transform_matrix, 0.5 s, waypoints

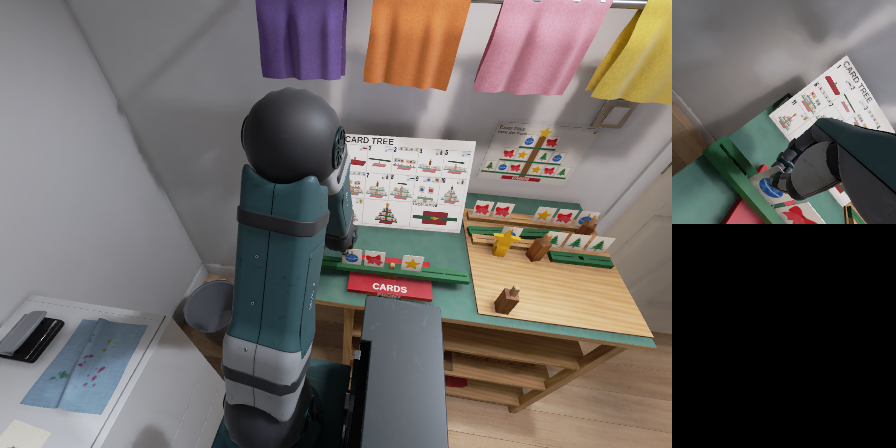R 20 -450 955, -15 -3 -99, 9 -100 2, 0, tips 15 39 124, 21 53 125, 4 53 125. Base. Head -80 47. Camera -46 94 1650, 12 -67 -73, -98 -17 0
matrix: 0.984 0.095 -0.152 0.020 0.090 -0.995 -0.035 -0.450 -0.154 0.021 -0.988 0.955; gripper: 0.000; thumb: 0.015 0.039 0.124; index: 0.021 0.053 0.125; middle: 0.004 0.053 0.125
base: 0.000 0.000 0.000
head: -1.396 0.821

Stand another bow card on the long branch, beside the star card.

gripper: 0.019; thumb: 0.015 0.029 0.124; index: 0.021 0.064 0.125; middle: 0.004 0.064 0.125
